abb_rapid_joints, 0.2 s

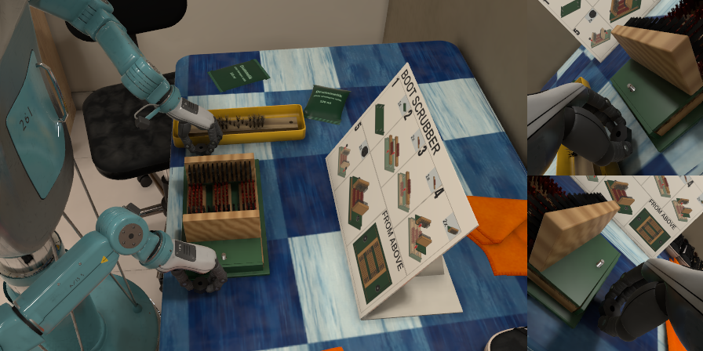R joints 5 31 -34 123 0 -74 44, 394 -186 779, 0 -1 -100, 100 1 0, 21, tips 16 29 124, 24 65 125, 6 65 125. L joints 26 47 -60 122 5 -72 68, 395 187 780, 0 0 -100, -100 3 0, 21, tips 15 -28 124, 24 -63 126, 7 -64 125. Torso joints 312. Base. Camera 488 -765 1677, 4 69 -73, 100 -7 -2
T_ROB_R: MoveAbsJ [5.4,31.5,-33.7,122.6,-0.4,-74.4,44.3], vmax, fine, tool0;
T_ROB_R: g_MoveTo 21.0;
T_ROB_R: Set_thumb [15.7,28.9,123.8];
T_ROB_R: Set_index [23.6,65.0,125.4];
T_ROB_R: Set_middle [6.3,64.9,125.1];
T_ROB_L: MoveAbsJ [25.8,47.1,-60.3,122.5,4.6,-72.1,67.5], vmax, fine, tool0;
T_ROB_L: g_MoveTo 21.4;
T_ROB_L: Set_thumb [15.1,-27.5,124.2];
T_ROB_L: Set_index [24.1,-63.5,125.8];
T_ROB_L: Set_middle [6.8,-64.3,125.4];
Set_torso [312.5];
Set_base [0.0,0.0,0.0];

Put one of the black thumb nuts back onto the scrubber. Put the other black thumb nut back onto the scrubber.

T_ROB_R: MoveAbsJ [8.2,31.3,-32.6,126.8,2.9,-80.3,42.8], vmax, fine, tool0;
T_ROB_R: g_MoveTo 6.5;
T_ROB_R: Set_thumb [16.3,38.0,121.6];
T_ROB_R: Set_index [22.7,59.0,124.2];
T_ROB_R: Set_middle [6.3,58.9,123.1];
T_ROB_L: MoveAbsJ [29.5,47.3,-59.6,126.6,8.7,-77.4,66.5], vmax, fine, tool0;
T_ROB_L: g_MoveTo 6.5;
T_ROB_L: Set_thumb [16.0,-35.6,122.4];
T_ROB_L: Set_index [23.2,-57.8,123.7];
T_ROB_L: Set_middle [6.7,-60.9,123.7];
